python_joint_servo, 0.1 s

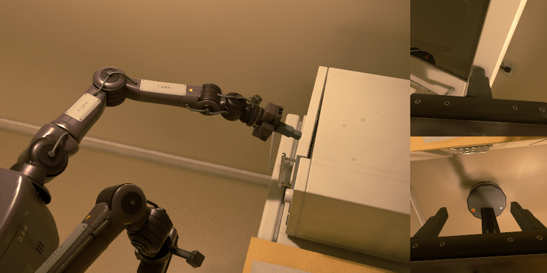R joints 132 -2 -104 80 -84 44 169, 437 69 1229, 0 0 -100, 0 -100 0, 110. L joints 48 84 -59 74 -9 10 5, 651 606 1117, 94 -1 -34, 34 18 92, 0. Torso joints 802. Camera 677 -249 2196, -21 57 -79, 96 28 -5
right.servo_j([2.308, -0.028, -1.807, 1.403, -1.461, 0.766, 2.956])
right.gripper.move(0.110)
left.servo_j([0.838, 1.462, -1.035, 1.296, -0.153, 0.178, 0.096])
left.gripper.move(0.000)
torso.move(0.802)

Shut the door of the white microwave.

right.servo_j([2.302, -0.039, -1.823, 1.378, -1.460, 0.772, 2.937])
left.servo_j([0.881, 1.381, -1.022, 1.212, -0.205, 0.178, 0.036])
